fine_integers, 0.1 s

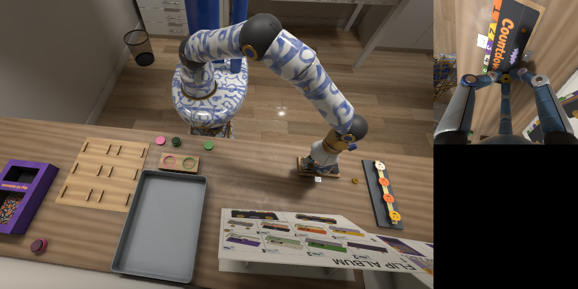R 361 469 52, 0 -1 -100, 98 -22 0, 16, tips 0 -16 147, 15 7 147, -14 8 146. Base. Camera 682 167 746, -47 -8 -88, -12 99 -2
36121,46922,5246,24463,19602,-45,1639,0,-1597,14667,1457,728,14670,-1414,818,14648,0,0,0

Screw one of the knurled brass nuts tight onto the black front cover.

36176,46951,5292,27517,14927,51,140,0,-935,14380,554,315,14239,-598,343,14221,4,0,-2
